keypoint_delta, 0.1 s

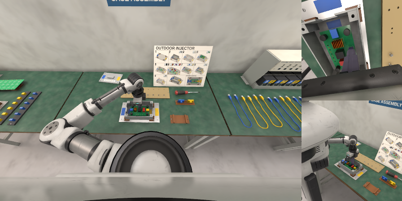R -75 578 368, 0 100 0, 1 0 100, 0. Base. Head 0 55. Camera 629, 0 82 57, 100 0 0

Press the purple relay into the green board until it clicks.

R501515500498500500498500500 B500500500 E500500
